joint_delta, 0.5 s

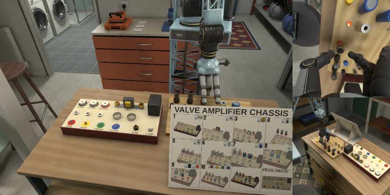R joints -15 29 3 135 -5 14 3, 497 138 111, 5 2 -100, 94 33 6, 42, tips 0 -33 176, 30 121 160, 0 32 178, -30 124 157. Torso joints 557. Base. Camera 1362 160 708, -74 -29 -61, -33 94 -5

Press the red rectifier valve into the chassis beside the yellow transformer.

R469533480502499465515477t500513499i500503497m500486499r500500500 B500500500
